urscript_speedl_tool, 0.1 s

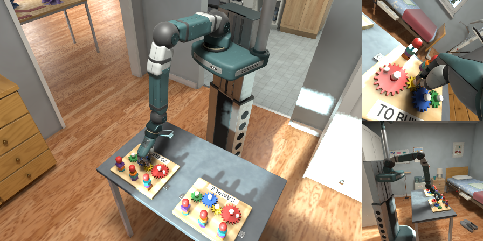R -177 952 757, 0 100 0, -66 0 -75, 0, tips 14 39 124, 21 49 125, 4 47 124. Base. Camera 1020, -1 67 74, 100 2 0

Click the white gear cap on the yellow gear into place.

speedl(in_tool([-0.025, -0.009, -0.066, 0.01, 0.00, 0.05]), a=5)
rq_move(255)
set_thumb([0.000, 0.000, 0.000])
set_index([0.000, 0.000, 0.000])
set_middle([0.000, 0.000, 0.000])
set_base([0.000, 0.000, 0.00])
